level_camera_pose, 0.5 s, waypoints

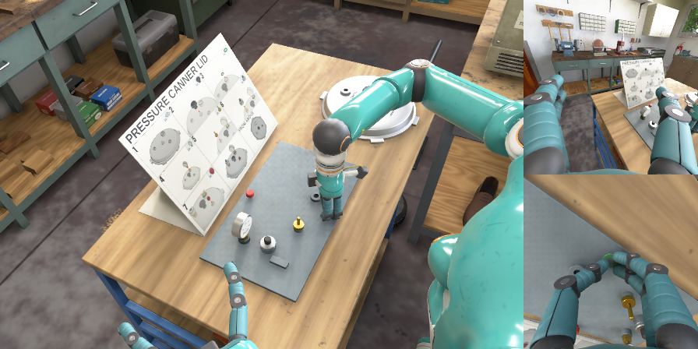R 96 834 621, 1 100 0, 17 0 -99, 5, tips 0 -11 146, 12 11 147, -12 10 147. L -138 527 251, -56 7 83, 83 -2 56, 126, tips 0 75 145, 12 -74 147, -12 -74 147. Base. Camera 1709, -5 75 66, 100 7 0
R524709405501600500517500401005t500500500i500500500m500500500 L465632313444507583583498556126t500500500i500500500m500500500 B500500500

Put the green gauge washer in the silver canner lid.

R527694424501600500517500401000t500507497i500494497m500495498 L465632313444507583583497556126
